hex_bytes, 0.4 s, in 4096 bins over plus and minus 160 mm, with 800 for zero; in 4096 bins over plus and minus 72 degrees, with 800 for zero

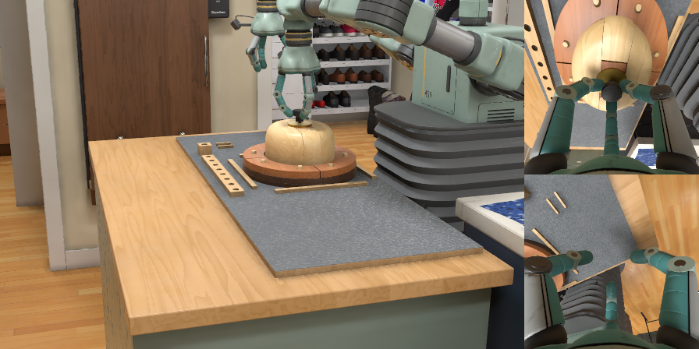R 15 278 2001, 0 100 0, 69 0 72, 59, tips 0 -38 139, 33 19 139, -33 19 139. L 84 328 1644, 2 100 -1, 62 -1 79, 26, tips 0 21 146, 18 -10 146, -18 -10 146. Base. Camera 479, 0 28 96, 100 0 0

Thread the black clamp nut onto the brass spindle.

8038038018008008009518008008008008008008008008008017FD80281E7F9C90EC980084F8298667C284279F7CA837800800800
